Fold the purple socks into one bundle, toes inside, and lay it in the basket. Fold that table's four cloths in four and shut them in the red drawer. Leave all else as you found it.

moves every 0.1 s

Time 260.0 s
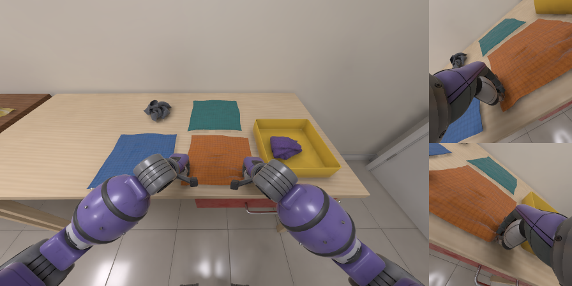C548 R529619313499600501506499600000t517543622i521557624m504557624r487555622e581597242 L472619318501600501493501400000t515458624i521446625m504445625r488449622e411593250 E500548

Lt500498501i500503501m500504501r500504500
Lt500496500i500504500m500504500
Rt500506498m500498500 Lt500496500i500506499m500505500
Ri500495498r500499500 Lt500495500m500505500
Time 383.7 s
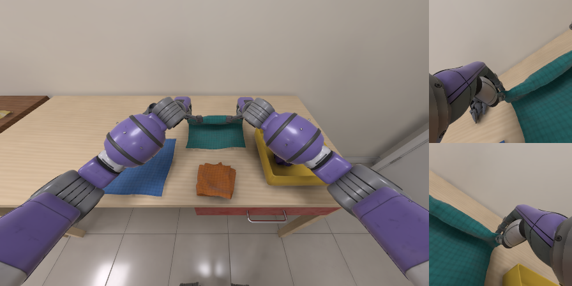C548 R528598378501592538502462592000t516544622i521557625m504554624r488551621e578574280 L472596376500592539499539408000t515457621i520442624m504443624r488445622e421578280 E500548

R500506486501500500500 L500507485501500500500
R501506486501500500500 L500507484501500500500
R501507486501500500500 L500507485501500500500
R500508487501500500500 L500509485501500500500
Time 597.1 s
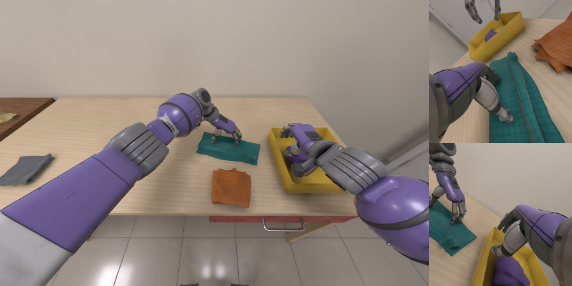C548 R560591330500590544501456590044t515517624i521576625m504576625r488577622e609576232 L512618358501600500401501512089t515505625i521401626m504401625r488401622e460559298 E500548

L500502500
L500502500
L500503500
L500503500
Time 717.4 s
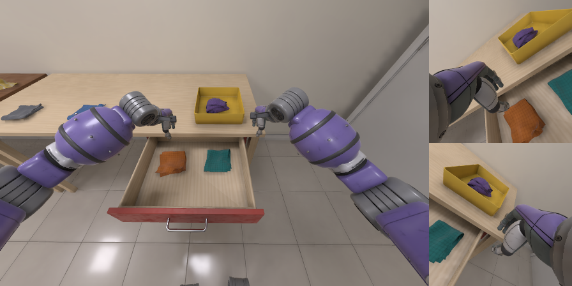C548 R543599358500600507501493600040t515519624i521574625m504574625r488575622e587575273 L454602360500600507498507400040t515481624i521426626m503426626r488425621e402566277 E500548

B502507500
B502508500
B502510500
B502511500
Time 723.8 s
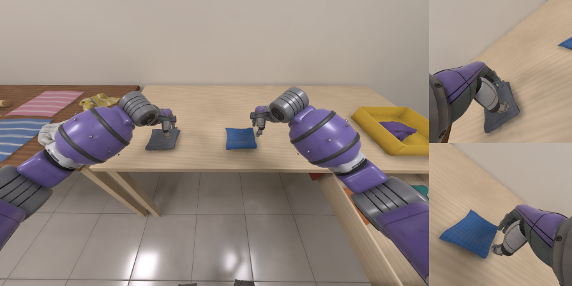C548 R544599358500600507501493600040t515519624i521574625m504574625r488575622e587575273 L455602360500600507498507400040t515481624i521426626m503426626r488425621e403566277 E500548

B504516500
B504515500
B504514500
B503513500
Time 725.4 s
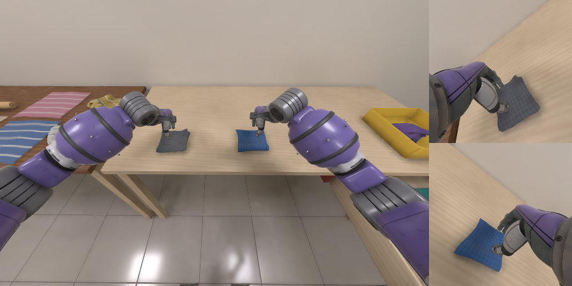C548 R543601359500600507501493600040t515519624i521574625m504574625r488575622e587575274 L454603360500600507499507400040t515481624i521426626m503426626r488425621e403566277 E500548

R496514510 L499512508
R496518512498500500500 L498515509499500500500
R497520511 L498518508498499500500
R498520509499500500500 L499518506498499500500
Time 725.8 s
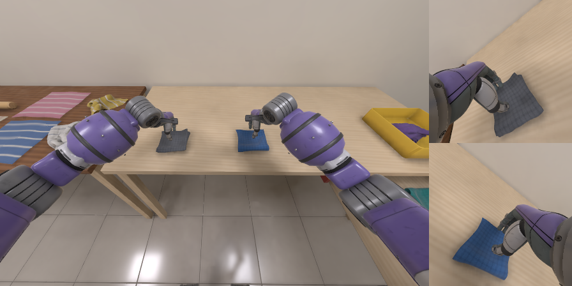C548 R542607363500600504501496600040t515519624i521574625m504574625r488575622e583576276 L454609363500600504499504400040t515481624i521426626m503426626r488425621e406568278 E500548

R499522506499500500500 L500519504498500500500
R499521504499500500500 L499518503
R500518503499500500500 L500516502499500499500
R500513501499500500500 L500512502
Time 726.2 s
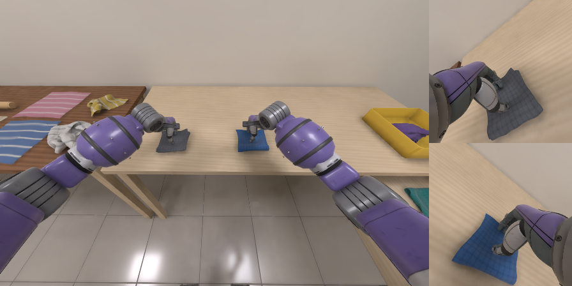C548 R542616365500600502501498600040t515519624i521574625m504574625r488575622e580578276 L454616365500600502499502400040t515481624i521426626m503426626r488425621e408570278 E500548

R500508500 L500507501
hold
hold
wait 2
R501501500 L500501500
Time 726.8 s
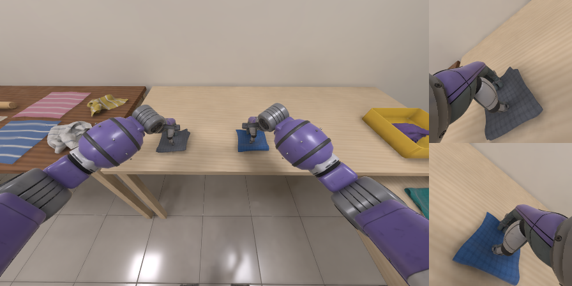C548 R542618365500600502501498600040t515519624i521574625m504574625r488575622e579579275 L454618365500600502499502400040t515481624i521426626m503426626r488425621e409571278 E500548

R501502500 L500502500
R500503500 L500503500
R500503501 L500502500
R500503501 L500502500
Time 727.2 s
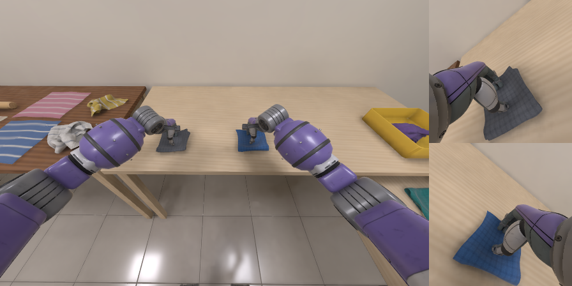C548 R542619365500600502501498600040t515519624i521574625m504574625r488575622e579579275 L454619365500600502499502400040t515481624i521426626m503426625r488425621e409571278 E500548

R500502499 L500503498
R500503495 L500503496
R500503491 L500503492m501500500
R500503488t500498500 L500503488
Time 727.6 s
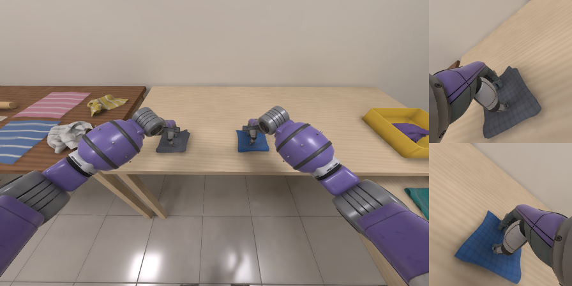C548 R542619363500600502501498600038t515521624i521574625m504574625r488575622e580580274 L454619363500600502499502400039t515479624i521425626m504425625r488425621e408571277 E500548

R500503484m500501500 L500503484
R500503481 L500503482
R500503479t500496501i501500500 L500503480t501503501i501500500
R500504478 L500503479
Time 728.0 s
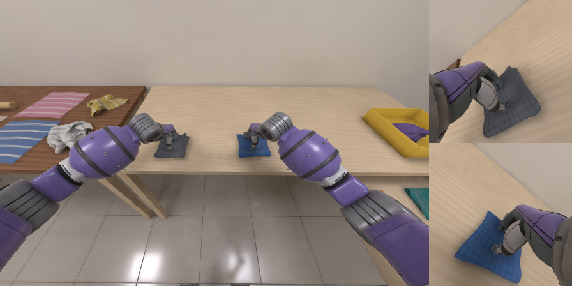C548 R542619356500600503501497600039t515521624i521575625m504575625r488575622e584582269 L454619355500600502499502400039t515479624i521425626m504425625r488425621e404572273 E500548

R500504477m501499501 L500504478
R500504477t499495501 L500504478t500504500m500501499
R501504477i500499500 L500504477i500501499
R501504476m500499500 L500504477t500505500
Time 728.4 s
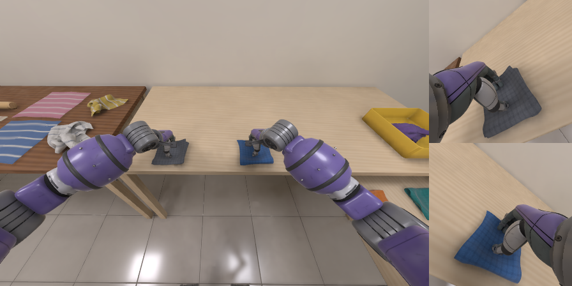C548 R542619347500600503501497600039t515521625i522574625m505574626r488575622e588583263 L453619347500600502499503400038t515479624i522426625m504426625r488425621e400573268 E500548

R500504476i499500500 L500503478t500505501i499501500
R500504477t500495500m500500499 L500503479t500506501m500499501
R500504479t500495500 L500503480
R500504481 L500504481
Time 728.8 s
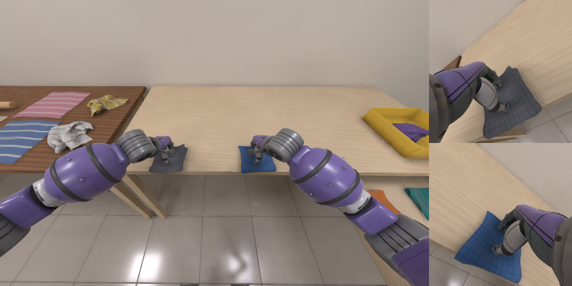C548 R542619339500600503501497600039t514520624i521574625m504574625r488575622e591584258 L453619339500600502499502400040t515480624i521426625m504426625r488425621e396573263 E500548

R500504483t501495501m499500500 L500504483
R500504485 L500503486
R500503488t501494501 L500503489m499500500
R500503491 L500503492
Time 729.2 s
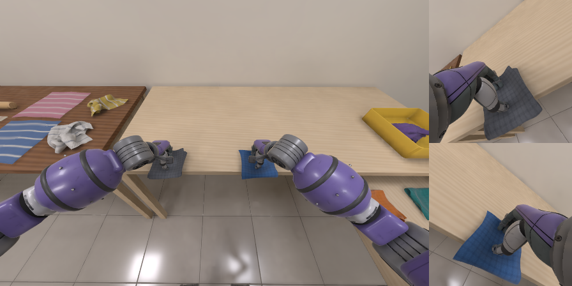C548 R541619332500600502501498600040t515519625i521574625m504574625r488575622e593585254 L453619333500600502499502400040t515481625i521426625m504426625r488425621e394573260 E500548

R500504494 L500503495
Rt500495500 L500503497
Lt501504500i501500500
Rt500495500
Ri501501500
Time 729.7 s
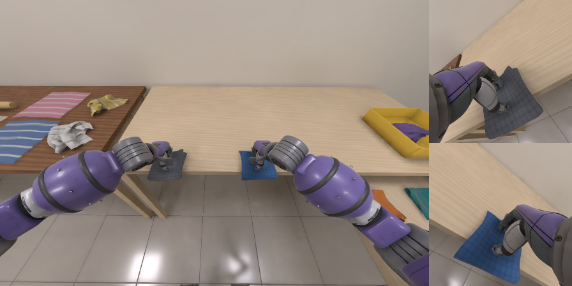C548 R541619332500600502501498600040t515519624i521574625m504574625r488575622e594585253 L453619332500600502499502400041t515482624i521426625m504426625r488425621e393572259 E500548

Rm501500500 Li500499500
R500498498t500495500m501501500 L500498499500500501500i500498500m501499500
R501489497502499500500 L500490497502500501500m501498500
R501483493506499500500t500495500i500503500m500503500r500502500 L500484493506500501500t500503500i500497500m500497500r500498500
R501483486511500500500t500501500 L500483487511500500500t499500500
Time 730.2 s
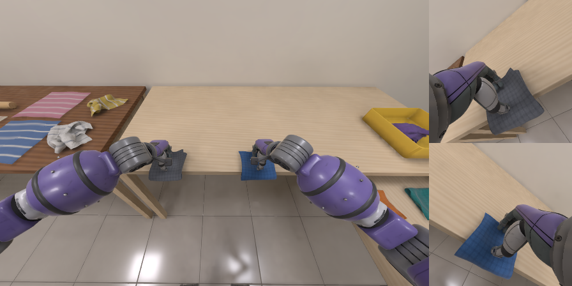C548 R542615330500600506500494600046t515514624i522575625m504575625r488575622e595584252 L453615331499600506499506400046t516485625i521424625m504424625r488425621e392571258 E500548

R500488480514500500500t500501500i499503500m500503500r500504500 L500488481514500500500t499500500i500497500m500497500r500496500
R500494477515500500500t500501500 L500493477515500500500
R500499477517500500500t500497500i500504500m500504500r500504500 L500498476516500500500t500503500i500496500m500496500r500495500
R500502478518500500500r500503500 L500502478518500500500r500497500
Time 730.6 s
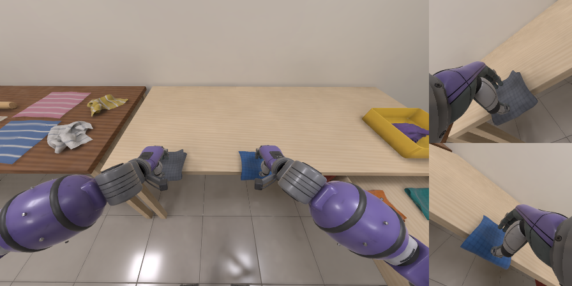C548 R542611322500596529501471596050t515514624i521579625m504579625r487580622e600584238 L453611323500596528499528404050t515486625i522421625m504421625r487420621e387571247 E500548

R500505480518501500500t500496500i500504500m500504500r500504500e506501463 L501506480518500500500t500504500i499496500m500496500r500496500
R500508484518501500500e502502464 L501508484518500500500e498505475
R500511488518500500500e496505465 L500510488519500500500i500498500e501508478
R500513490519500500500i500501500 L500512490519500501500
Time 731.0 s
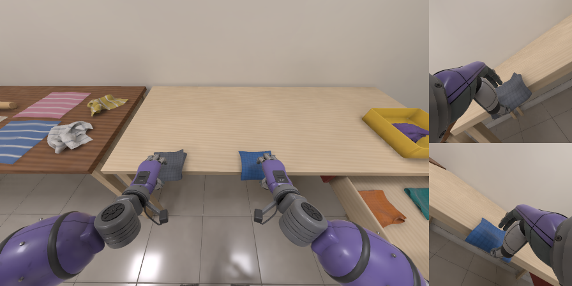C548 R541614316500585553501447585057t515511624i521583625m504583625r487583622e601586223 L453614317500585553499553415057t515489625i521417625m504417625r487417621e386573236 E500548

R501513492519500500500 L500513491519500501500
R501513493519500500500 L500513493519500500500
R500514494519500499500 L500514494518500500500
R500514495518500499500e486509487 L500513495518500500500
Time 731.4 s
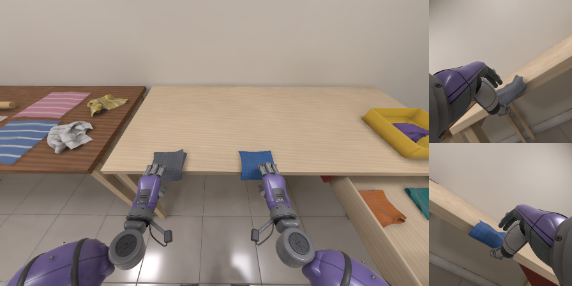C548 R542619313501567574501426567058t515510624i521583625m504583625r487583622e594590210 L453619314500567574500574433058t515489625i521417625m504417625r487416621e390580228 E500548

R500513497516500500500 L500513497517500500500
R500512500515500500500 L500513500515500500500
R500511504514500500500 L500512504513500501500
R499510508511500500500 L500510508511500501500
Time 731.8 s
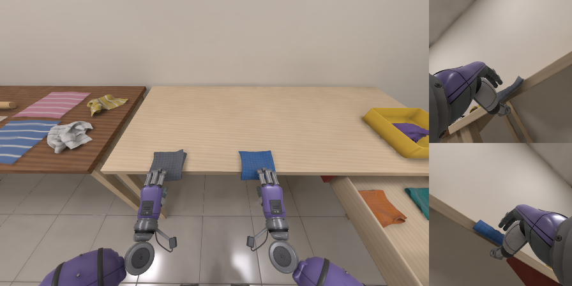C548 R542624313501549587500413549058t515510624i521583625m504583625r487583622e590593210 L453624314500549587499587451058t515489625i521417625m504417625r487416621e396586226 E500548

R499507508508500500500 L501507508508500500500
hold
hold
hold
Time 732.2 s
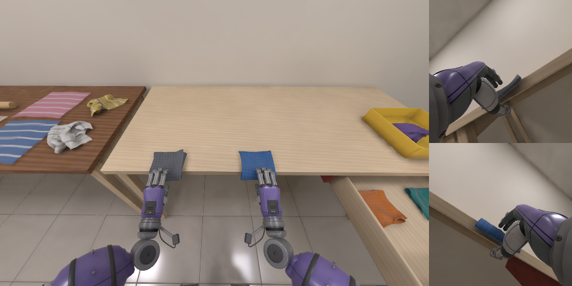C548 R541625315501542591500409542058t515510624i521583625m504583625r487583622e588595213 L453625316500542591499591458058t515489625i521417625m504417625r487416621e399589228 E500548

hold
R500501506 L499501508i500501500
R500501512500500501500t500502500r500499500 L499502515t500499500r500501500
R500501515t500501500i500499500 L500501517500501499500m500501500
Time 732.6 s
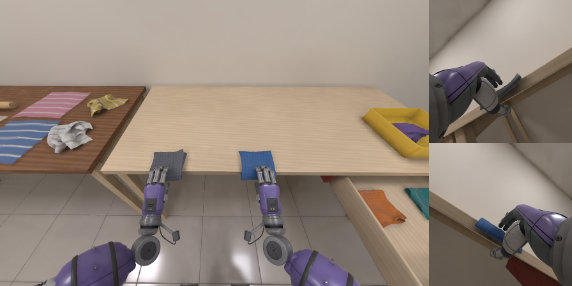C548 R541625318501542591501409542057t515511624i521583625m504583625r487583622e587596215 L453625319500543591499591457057t515489625i521417625m504417625r487416621e399589229 E500548

R500500514t500503500i500497500m500498500r500497500 L500500515t500497500i500503500m500503500r500503500
R500498509t500504500i500498500m500499500 L500499509t500497500i500502500m500501500
R500497503t500508500i500496500m500498500r500496500 L500498502t501492500i500504500m500502500r500504500
R500497499t500503500i500496500m500496500 L500497499t500497500i500503500m500504500
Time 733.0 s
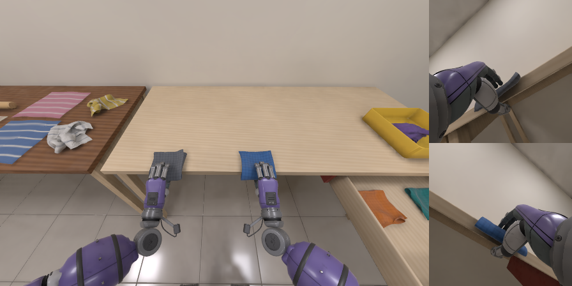C548 R541625322501542591501409542051t515515624i521581625m504582625r487580622e587596217 L453625323501542591500591458051t515485625i521420625m504419625r487420621e400590231 E500548

R500498498t500502500i500498500m500498500r500496500 L499497499t500497500i500503500m500502500r500504500
R500498499i500498500m500499500r500498500 L499497499m500502500r500502500
R500498499t500504500i500495500m500495500r500495500 L500498499t500496500i500505500m500505500r500505500
R500498499 L501498499
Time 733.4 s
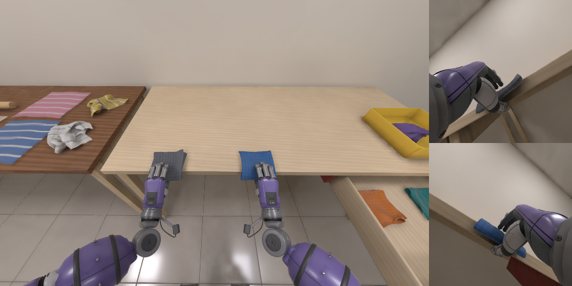C548 R541624321501542591501409542044t515518624i521576625m504578625r488576622e587596217 L453624323501542591500591458044t515482625i521424625m504423625r488424621e399589231 E500548

R500498499t500504500i500495500m500495500r500495500 L500498499t500495500i500505500m500505500r500505500
R500498499t500503500i500496500m500495500 L500498499t500499500i500501500m500501500
R500498499i500498500m500499500r500496500 L500498499t500495499i500503500m500502500r500504500
R500497499t500507499i500496499m500499500r500496500 L500498499t500498500i500502500m500502500r500502500
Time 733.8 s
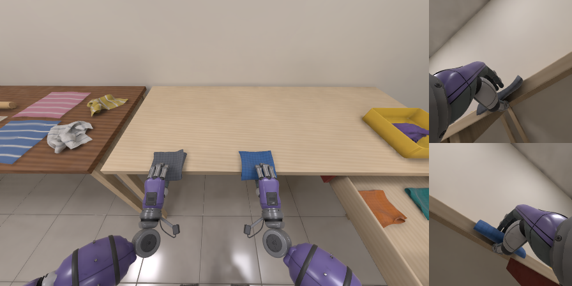C548 R541623321501542591501409542035t515522624i521571625m504572625r488571622e587596216 L453623323501542591500591458036t515478625i521428625m504427625r488429621e399589230 E500548

R500497499t500503500i500495500m500496500r500496500 L500498499t500496500i500505500m500505500r500505500
R500498499t500504500 L500498499t500497500i500505500m500505500
R500499499t500503500i500497500m500495500r500496500 L500498499t500496500i500505500m500505500r500505500
R500499499i500497500m500495500 L500498499t500496500i500504500m500505500
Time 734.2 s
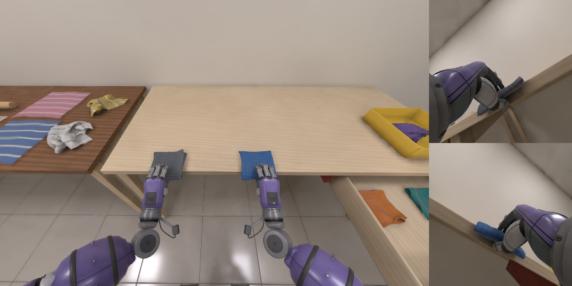C548 R541622320501542591501409542025t515527624i521566625m504568625r488566622e588595216 L453622322501542591500591458025t515473624i521434625m504433625r488434621e398588230 E500548

R500498499t500503500i500495500m500496500r500495500 L500498499t500496500i500505500m500505500r500504500
R500498499t500503500m500495500 L500498499t499496500m500505500
R500498499t500503500i500495500m500495500r500496500 L500498499t500498500i500501500m500501500r500505500
R500498499t499503500m500495500 L500499499t500493498i500503499m500502499r500505500e498497502
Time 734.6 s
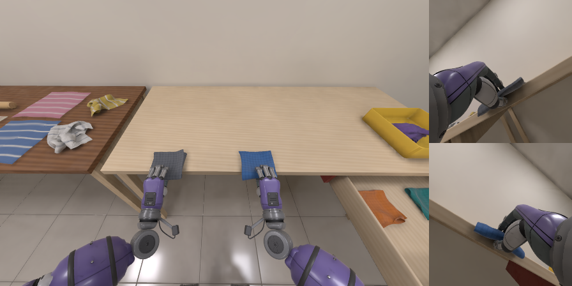C548 R541621320501542591501409542016t516530624i521561625m504562625r488561622e588595215 L453621322501543590500591457016t515469624i521438625m504438625r488439622e398588230 E500548

R500499499t499504500i500496500m500495500r500496500 L500499499t500496500i500505500m500505500
R500499499i500497500 L500499499t500497500i500504500r500502500
R500499498t500504500 L500499498t500498501i500503500r500501500
R500499499t500501500r500497500 L500499499t500499500i500501500r500503500
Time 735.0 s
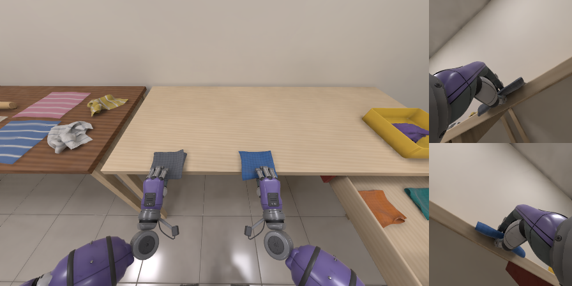C548 R541621319501542591501409542007t515534624i521557625m505557625r488557622e588595215 L453621321501542591500591458007t515465624i521443625m504443625r488443622e397587230 E500548

Rt501505499i500496499m500498500r500494500 Lt500495498i500504499m500502499r500505500
Rt501509497i500494498m500497499r500494500 Lt501490497i500506498m500503499r500505500
Ri500494498m500497499
Rt501507498r500497499 Lt501493498
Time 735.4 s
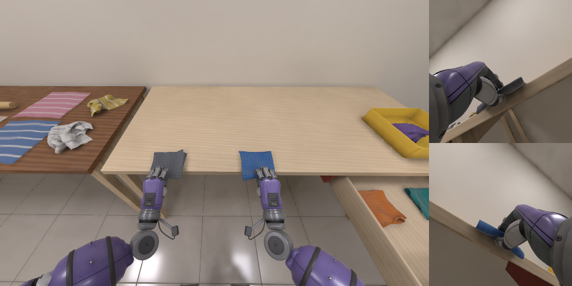C548 R541621319501542591501409542001t515538623i521554625m504555625r487552622e588595215 L453621321501542591500591458002t515461623i521445625m504444625r487447622e397587230 E500548

Lm500502499r500502500
Rm500498499
hold
Rt500505499 Lt500494498
R500499500499500500500t500504499i500496499 L500499500499500500500
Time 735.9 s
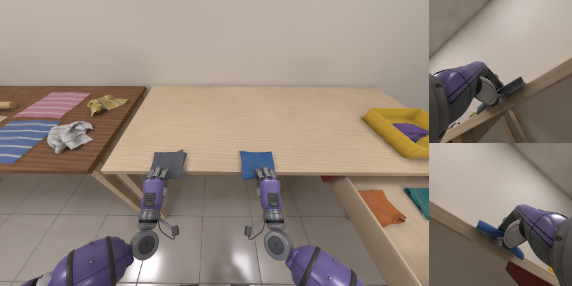C548 R541621319501543590501410543001t515538624i521554625m504555625r487551622e588595215 L453621321501543590500591457002t515461623i521444625m504445625r487448622e397587230 E500548

R501492503497500500500 L500492503497500500500
R501484506494500500500t500503499i499497499m500499500 L499484506494499500500
R500476508490500500500t500502499 L499475508491499501500
R500470510488500500500t500501500i500498500r500499500 L500470510488500501500
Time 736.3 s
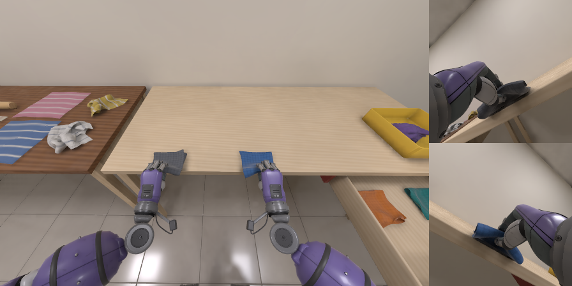C548 R542613322501553585501415553002t515537624i521554625m504555625r487550621e590594213 L453613324500552585499585448002t515461623i521445625m504445625r487448622e394584231 E500548

R499469511486500500500 L502470510486500500500
R497473511485500500500t500501500 L504474509485500500500e489486514
R495476510485500500500r500499500 L505476509484500500500i499504499
R494479509484500499500 L506478509484500500500
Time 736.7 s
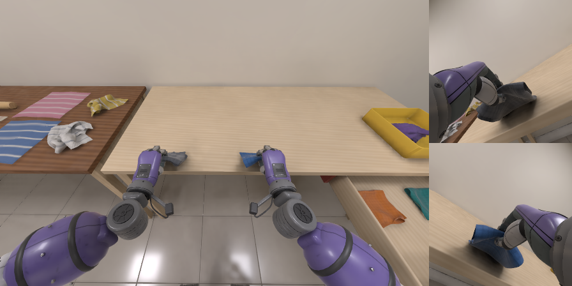C548 R541603326501567574502426567002t515537624i521554626m504554625r487549622e593592220 L454604327500568574499574432002t515461623i521444625m504445625r487448622e390578236 E500548

R494481509484499499500t500501500 L507480508484500499500
R493482508483499500500 L508481508484500499500
R493482506483500500500 L509483507484500500500t501495499
R492483505484500500500r500499500 L510483505484501500500t501496499m500501500
